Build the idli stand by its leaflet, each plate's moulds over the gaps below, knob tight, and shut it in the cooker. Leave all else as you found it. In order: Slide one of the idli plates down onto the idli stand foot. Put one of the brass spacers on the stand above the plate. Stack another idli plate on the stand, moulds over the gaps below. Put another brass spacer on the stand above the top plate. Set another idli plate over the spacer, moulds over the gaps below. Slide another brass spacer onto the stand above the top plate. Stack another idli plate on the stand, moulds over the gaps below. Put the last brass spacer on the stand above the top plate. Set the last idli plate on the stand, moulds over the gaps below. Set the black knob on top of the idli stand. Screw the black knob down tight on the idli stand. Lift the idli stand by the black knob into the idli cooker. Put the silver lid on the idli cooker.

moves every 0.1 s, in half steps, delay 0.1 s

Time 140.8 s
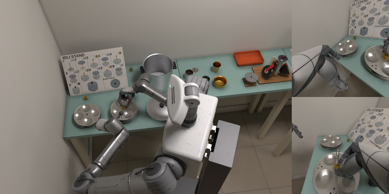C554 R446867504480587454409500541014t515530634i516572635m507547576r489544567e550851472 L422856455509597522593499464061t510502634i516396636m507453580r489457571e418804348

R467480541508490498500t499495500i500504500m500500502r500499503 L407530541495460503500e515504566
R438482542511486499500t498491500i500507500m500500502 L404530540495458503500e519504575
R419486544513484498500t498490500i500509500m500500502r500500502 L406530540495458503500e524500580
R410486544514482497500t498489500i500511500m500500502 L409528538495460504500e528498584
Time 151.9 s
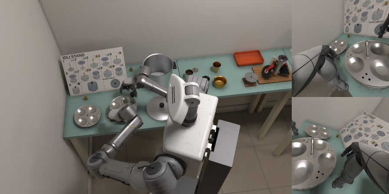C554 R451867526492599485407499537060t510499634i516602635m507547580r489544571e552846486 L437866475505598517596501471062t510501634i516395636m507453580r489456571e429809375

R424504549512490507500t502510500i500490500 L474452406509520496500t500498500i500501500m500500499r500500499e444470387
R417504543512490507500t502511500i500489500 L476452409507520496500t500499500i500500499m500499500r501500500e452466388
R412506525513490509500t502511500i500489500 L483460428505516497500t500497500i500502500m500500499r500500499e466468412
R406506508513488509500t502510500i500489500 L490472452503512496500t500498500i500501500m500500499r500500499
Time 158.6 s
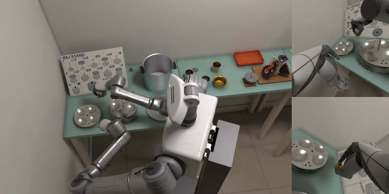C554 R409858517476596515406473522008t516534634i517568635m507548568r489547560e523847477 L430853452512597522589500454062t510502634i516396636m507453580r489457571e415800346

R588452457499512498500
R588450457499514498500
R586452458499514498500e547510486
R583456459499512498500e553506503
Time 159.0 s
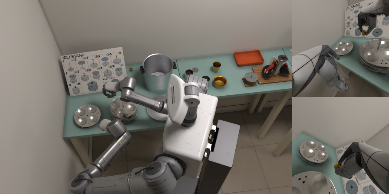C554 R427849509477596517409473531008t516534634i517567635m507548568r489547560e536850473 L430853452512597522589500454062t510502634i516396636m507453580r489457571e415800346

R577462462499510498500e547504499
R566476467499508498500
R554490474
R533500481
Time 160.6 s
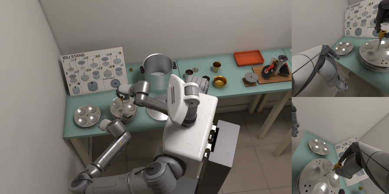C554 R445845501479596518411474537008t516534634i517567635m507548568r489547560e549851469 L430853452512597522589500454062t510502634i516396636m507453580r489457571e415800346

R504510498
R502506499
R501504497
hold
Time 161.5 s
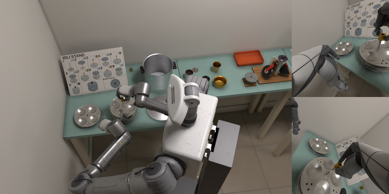C554 R445848501479596518411474537008t516534634i517568635m507548568r489547560e551852468 L430853452512597522589500454062t510502634i516396636m507453580r489457571e415800346

R503522501487496506500i500497499m500499503r500499503
R506524504479494508500t501503499m500499503r500499503
R504526505472492511500i500497500m500499503r500499503
R504522507469492513500t500501500
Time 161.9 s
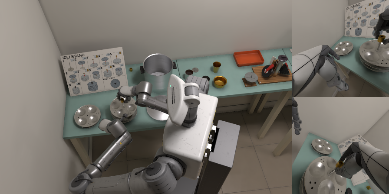C554 R446853501474596504411474537007t516535634i516569635m507547572r489545564e556851468 L430853452512597522589500454062t510502634i516396636m507453580r489457571e415800346

R505520506467492514500m500500502r500499502
R504522505470492512500m500500502
R504526505475492512500t501503499
R504528503484496508500i501496499r500500501
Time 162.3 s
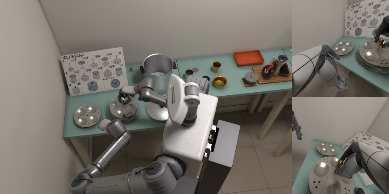C554 R446858501466592482411474537007t516534634i516568636m507547574r489544566e562850472 L430853452512597522589500454062t510502634i516396636m507453580r489457571e415800346

R504526500491498504500t500502500i500497500
R502520499t500501500i500499500
R501512497t500499500i500501500r500500499
Rt500499500
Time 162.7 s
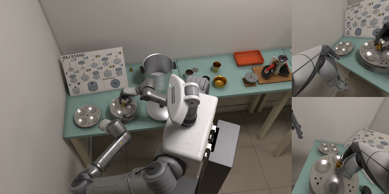C554 R446863501465591478411474537008t516534634i516569636m507547574r489544567e563849471 L430853452512597522589500454062t510502634i516396636m507453580r489457571e415800346

R502498499t500501500i500499500 L499500498
R504492505t500501500i500499500 L488504503500496500500
R505488511t500499500i500501500m500500499 L472510511500488500500
R505482524t499494500i499506499 L449520523498478501500
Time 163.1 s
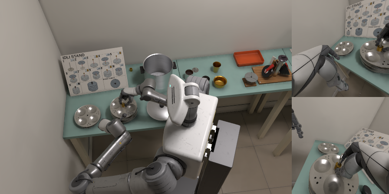C554 R446862502465591478411474537008t516533634i516569636m507547575r489544566e564849471 L428854453511597523589500455062t510502634i516396636m507453580r489457571e416800346

R502478535500498500500t500498500i500502499m500500501r500500502 L428530531496468502500e510510544
R483476542501494497500t500497500i500503500m500500502r500499503 L414534538495462503500e512508556
R458476545502492495500t499495500i500504500m500499504r500499504 L407536541495460503500e517508565
R431478545505488491500t499492500i500507500r500500503 L404536540495460503500e523508574
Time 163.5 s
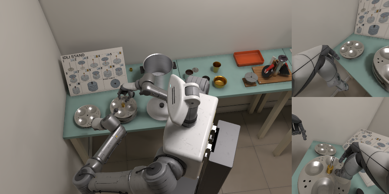C554 R443858511467592478409475534015t515529634i516574636m507546576r489543569e559847483 L411862461506598521598499480062t510502634i516396636m507453580r489457571e419803357

R412480543505484488500t498489500i500509500m499500502r500500502 L404536540495460503500e528506580
R405480542505484488500t498489500i500510500m499501502 L408534539495460504500e533504586
R405482542505484488500t498489500i500511500r500500501 L417532534497462504500e536500587
R404490532506484490500t498489500i500511500m500501502 L436522525497472504500
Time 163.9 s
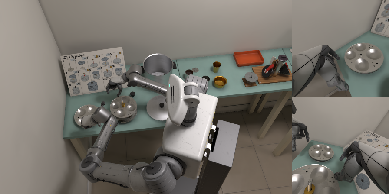C554 R424855520478595478404483523035t513515634i516586636m506547579r489543571e539839499 L391870469500598518600499507062t510502634i516396636m507453580r489457571e425803374

R404502518506484490500t498489500i500511500 L459512516499480503500
R405520498506484490500t498489500i500510500 L480504505
R406534481506484490500t498490500i500510500
R406544473506484490500 L500498496
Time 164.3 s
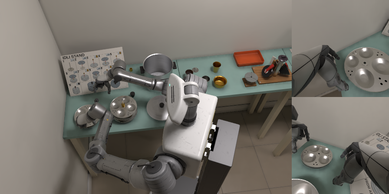C554 R405859522488597479401490511056t510501634i516600636m507547580r489543571e518831505 L386872472497598517599500516062t510502634i516396636m507453580r489457571e428803380

R405546471506484490500
R408546472506484490500
R418544473506484490500
R438532479505488493500
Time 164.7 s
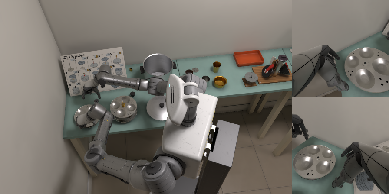C554 R386868518498598481400497499061t510498634i516604636m507547580r489543571e496822502 L385872472497598517599500516062t510502634i516396636m507453580r489457571e428803380

R461520484505494496500
R481510489
R494504492503498501500
hold
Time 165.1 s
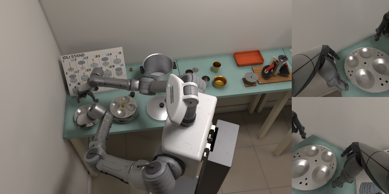C554 R381871516500598483400500495061t510498634i516604636m507547580r489543571e489818500 L386872472497598517599500516062t510502634i516396636m507453580r489457571e428803380

hold
hold
hold
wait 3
R504504494 L500504500
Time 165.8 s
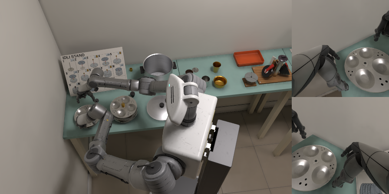C554 R381872516500599483400499495061t510498634i516604636m507547580r489543571e489818499 L386872472497598517599500516062t510502634i516396636m507453580r489457571e428803380

R504512494 L500512500
R503524492 L501526502498500501500
R501532493 L501534502
R503536492 L502536504
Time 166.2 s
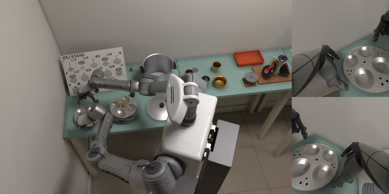C554 R381877515500598483400499495061t510498634i516604636m507547580r489543571e488818498 L385877473497599516599501516062t510502634i516396636m507453580r489457571e431805383

R503532492 L502532504
R505522487500500500500 L500522504
R504512485 L502512508
R504504485 L500504509
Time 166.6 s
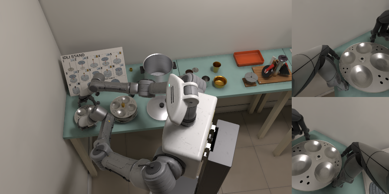C554 R381882513500598482400499495061t510498634i516604636m507547580r489543571e488819496 L385882474497599516599501516062t510502634i516396636m507453580r489457571e435807386

R504498485 L501498511
R504492485t500499500 L501492506t500499500
R502486486t500501500i501497500m500500498r500500499 L501486506t500496501i501503501m500500498r500500499
R503474487i501496501m500500497r500500498 L502474504m500500497r500500498
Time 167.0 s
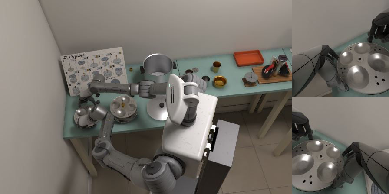C554 R381882512500599483400499495064t510496634i515605635m507547580r489543571e488820495 L385882476497599516599501516064t510503634i515395635m507453580r489457571e436807388

R504466489m500500497r500500497 L504462503m500500497r500500497e487482502
R504466489m500500498 L504462503m500500498e486480503
R501474488 L504470503
R501484488 L502480504
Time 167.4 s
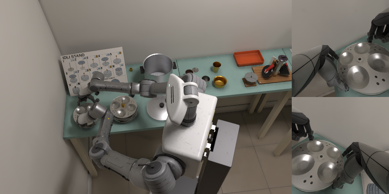C554 R381876512500599483400499495065t510495634i514605635m507547577r489544568e490821497 L385877476497599516599501515064t510503634i515395636m507453577r489456568e433804387

hold
R502496490
hold
hold
R511488490500502500500 L511486504
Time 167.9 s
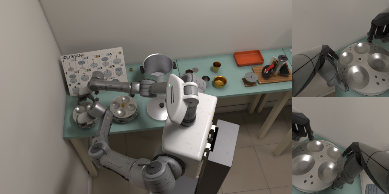C554 R381875512500599483400499495066t509495633i513606635m507547577r489543568e490820497 L385875476497599516599501516064t510503634i515395636m507453576r489456568e432803387

R522480491500504500500 L518476505503504501500
R539466494498508501500 L529462506503508501500
R554452496497512499500 L540450505500512500500
R567438496499514498500 L551436508500516500500
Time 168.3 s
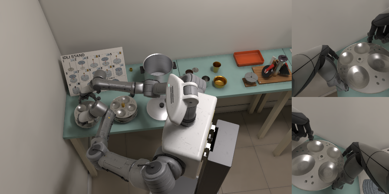C554 R388869513499599483400499501066t509494633i513606635m507547577r489543568e498825500 L389869476497599517599501511063t510503634i515395636m507453576r489456568e429802383

R577430498500516500500 L556428510502518499500e476474487
R581428498498518501500 L559424511502518499500e477470489
R583428497497518499500 L561424510500518500500e481472494
R583432497499518498500 L563428511499518498500e485474501
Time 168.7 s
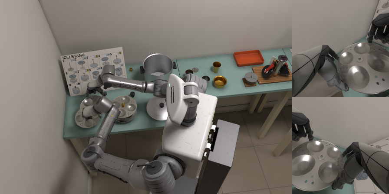C554 R404855514496599483401499513067t509494633i513606635m507547577r489543568e513830503 L401855478499598517600502499063t510503634i514395636m507453576r489456568e424798379

R584436499499516498500 L563434511499518498500
R589448499497516499500e556516501 L569444513502520499500
R595460498497518499500e560518495 L576458514502520499500
R602476499499518498500e572522492 L584474512500518500500
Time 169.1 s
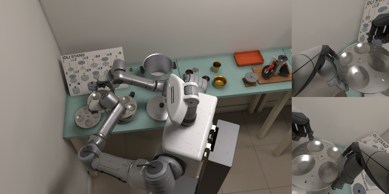C554 R421845515494598484403498526067t509494633i513607635m507547577r489543568e526834503 L414845480501598517599501486063t510503634i514395636m507453576r489456568e422794379

R606488499499516498500 L588486515499518498500
R602498499499514498500 L588496515499516498500
R593502499499512498500 L580500514502514499500
R574506497499508498500 L568504511502510499500e517508521
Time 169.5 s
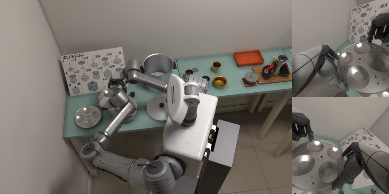C554 R442844517492599485407498537067t509494633i513607635m507547577r489543568e544838501 L430844483503599517597501475063t510503634i514395636m507453576r489456568e425796383

R555506495499504498500 L555506507e514504520
R536506496 L538504506
R522504494 L526502503
R510502493 L514500502
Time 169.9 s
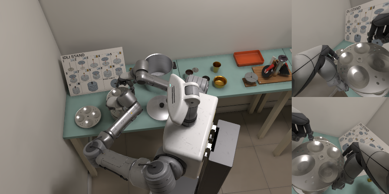C554 R450845518493599485408499539067t509494633i513607635m507547577r489543568e552839499 L438845484504599517596501473063t510503634i514395636m507453576r489456568e427797385

hold
L505496502
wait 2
R502500490498500501500 L505498502500502500500
R502502490 L505500502
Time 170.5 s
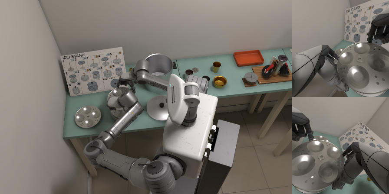C554 R451846518493599484408500539067t509494633i513607635m507547577r489543568e552839499 L438846484504599516596501472064t510503634i514395636m507453576r489456568e427798386

R502506490500502500500 L506504499502502499500
R504510489 L506508499
R504512489 L504510500502502499500
R502510490 L505508502
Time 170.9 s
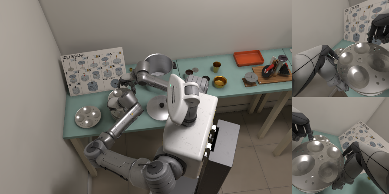C554 R451848517493599485408500540067t509494633i513607635m507547577r489543568e554840498 L439848484505599516596500471064t510503634i514395636m507453576r489456568e428799385

R500508491 L505508502
R500508491 L505506502
R500506491 L504504500
R498504492
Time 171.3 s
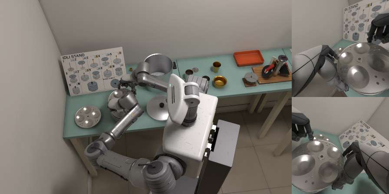C554 R452850517493599485408500540067t509494633i513607635m507547577r489543568e554840497 L439850484505599516596500471064t510503634i514395636m507453576r489456568e428800385

R498500492
L504498503
Rt500505501i504494502m500500499r500501499
Rt500505501
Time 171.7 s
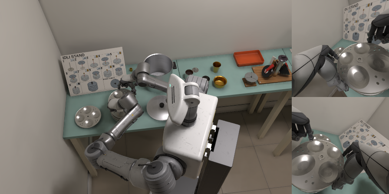C554 R451850517493599485408500540067t509494633i513607635m507547576r489544568e554840497 L439850484505599516596500471064t510503634i514395636m507453576r489456568e428800385

R500500491t499505501 L504498500
R500510491t499504501i503494501 L504506500
R500522491t499504501 L504520500
R500534491t499504500 L505534502
R500542491t499505501 L505542502e513514503
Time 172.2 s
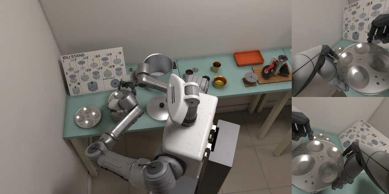C554 R452853517493599485408500540067t509494634i514606634m507547576r489544567e556841495 L439853484505599516596500471064t510503634i514395636m507453576r489456568e429802384

R500540491t499505501 L505536502
R498528492t499503500i502496501 L504524500t500496500m500500499r500499499
R499516494t500501500i501499501 L504514498t500497500i502501500m500500501r500499500
R501506497t500499500i500501500 L503504496t500501500i502499500m500500502r500500502
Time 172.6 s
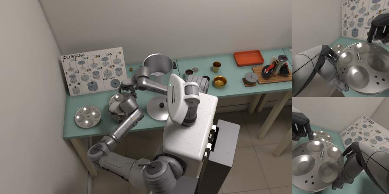C554 R452860517493599484408500540067t509494633i513607634m507547576r489544567e557842493 L439860483505599516596500471063t510503634i514395636m507453576r489456568e430804384

R504500505 L499498489t500503500i502497500m500500504r500501504
R508496512t500499500i500501500 L496496482t499504500i501497500
R510496520t500499500i500502500 L492496475i501498500
R511496522i502502500m500500502r500499502 L493496472t500501500
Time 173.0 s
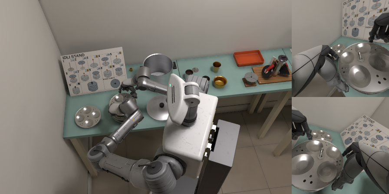C554 R452861519493598484408500540069t509493633i513608634m507547576r489544567e558841494 L438861482505598517596500471069t509506634i516391635m507453580r489457571e429805381

R509496518t500501500m500500503r500499503 L493496477
R507494514500502500500t501503500i503496501m500500504r500499504 L497496481t500498500i500503500
R505490515502506499500t501507500i501492501 L503492479503502501500t501495500i500505500
R503484521502512499500t502509501i501489501 L511484472504506500500t500497501i500503501r500500499e482494473
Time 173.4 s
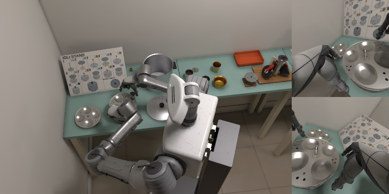C554 R454860523493598484408500540068t509494633i515609635m507547579r489543570e559840495 L437860478505598517596500471068t509506634i517392635m507453580r489457571e428805378

R502474535503522496500t501510500i500489500 L518474460507510496500t500497501i500503501m500500498r500500498e475492459
R501466548504530494500t502510500i500490500 L522468449509512496500t500499500i499502500m500501500r500499500e472494447
R500460558505536493500t502510500i500490500 L522472454509512496500t500498500i500502500m500500499r500499500
R501458562507538492500t502510500i500490500 L517480467507508496500m500500499r500500499
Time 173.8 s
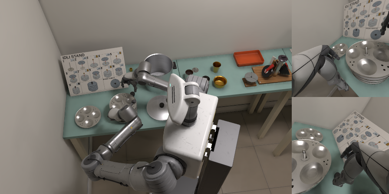C554 R454855532493599487416502555047t511507634i516593635m507547580r489543571e554840498 L441855470508597522593501464061t510502634i516397636m507453579r489456571e422804367

R501456566507538492500t502511500i500489500 L512490483m500500497r500500498
R501456566507538492500t502511500i500489500 L505496493r500500498
R501456566507540492500t501509500i500495500 L501498497500502500500r500500498
R502456564506540490500t501507500i500495500 Lm500500499
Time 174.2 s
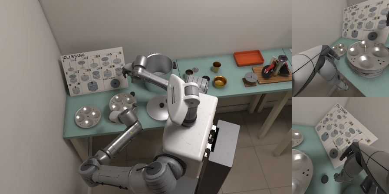C554 R454848544495600492432503573030t513518634i516581636m507547580r489543571e547838502 L442853467509597524592500462060t510501635i516397636m507453577r489456569e422805365

R502458559506536490500t499498500m500500499r500500499
R501460555507534492500i500499500m500500501r500501500
R501468542506526495500t500500501i500499500m500500501r500501500
R502478528503518496500t500501500i500498500m500500501r500500501
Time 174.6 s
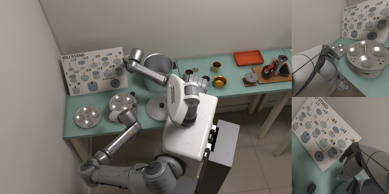C554 R454839558500600496456503590026t514520634i516578636m507547580r489544571e535832508 L442853467510597524592500461060t510501635i516397636m507453576r489456568e422804365

R502488513t500503500i500496500m500500498r500500499
R502494504502504499500t501502500i500499500m500500499r500499500
R501496497t500503500i500498500
Ri499501500m500500501
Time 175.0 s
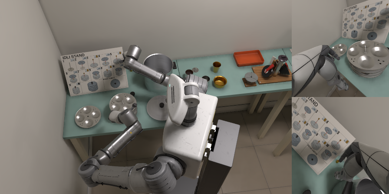C554 R454837562501600497461503592022t514523634i517575636m507547579r489543571e534831509 L442853467510597524592500461060t510501635i516397636m507453576r489456568e422804365

B500501499
Ri500501500 B504507493
B512519482
B520533470
